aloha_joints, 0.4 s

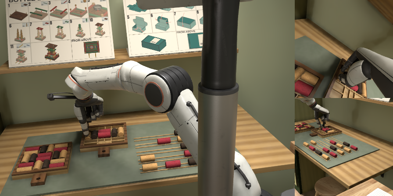R joints -29 36 68 -45 57 37, 765 314 59, 1 0 -100, 99 -16 1, 0, tips 22 51 176, 23 82 178, 9 62 105, -14 57 94, -30 56 84. Torso joints 426. Base. Camera -401 340 629, 90 -23 -36, -27 -96 -6
[-0.504, 0.630, 1.181, -0.782, 0.998, 0.651, 0.00, 0.022, 0.051, 0.176, 0.023, 0.082, 0.178, 0.009, 0.062, 0.105, -0.014, 0.057, 0.094, -0.030, 0.056, 0.084, 0.426, 0.000, 0.000, 0.000]

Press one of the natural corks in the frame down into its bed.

[-0.485, 0.594, 1.191, -0.766, 1.024, 0.600, 0.00, 0.021, 0.051, 0.176, 0.023, 0.083, 0.178, 0.009, 0.062, 0.105, -0.014, 0.058, 0.094, -0.030, 0.056, 0.084, 0.425, 0.000, 0.000, 0.000]
